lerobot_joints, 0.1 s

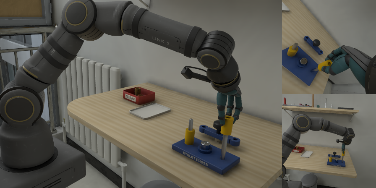R joints 34 33 -39 79 58 63 -80, 389 -405 983, 0 -1 -100, 99 -14 0, 18, tips 13 23 104, 18 53 105, 3 55 105. Torso joints 495. Base. Camera -236 -632 1255, 73 60 -32, 64 -77 2
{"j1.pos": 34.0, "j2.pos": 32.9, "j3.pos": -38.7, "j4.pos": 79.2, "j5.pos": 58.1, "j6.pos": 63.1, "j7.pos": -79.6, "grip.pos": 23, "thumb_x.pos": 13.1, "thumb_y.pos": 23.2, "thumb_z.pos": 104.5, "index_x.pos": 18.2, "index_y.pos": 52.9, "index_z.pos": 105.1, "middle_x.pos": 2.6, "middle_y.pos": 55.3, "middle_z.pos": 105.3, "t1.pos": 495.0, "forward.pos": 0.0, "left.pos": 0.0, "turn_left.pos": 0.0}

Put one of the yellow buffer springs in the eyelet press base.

{"j1.pos": 32.9, "j2.pos": 34.5, "j3.pos": -40.0, "j4.pos": 81.5, "j5.pos": 61.0, "j6.pos": 61.7, "j7.pos": -82.7, "grip.pos": 4, "thumb_x.pos": 14.2, "thumb_y.pos": 38.7, "thumb_z.pos": 100.1, "index_x.pos": 17.6, "index_y.pos": 45.0, "index_z.pos": 102.9, "middle_x.pos": 3.6, "middle_y.pos": 48.5, "middle_z.pos": 103.1, "t1.pos": 494.9, "forward.pos": 0.1, "left.pos": 0.2, "turn_left.pos": 0.0}
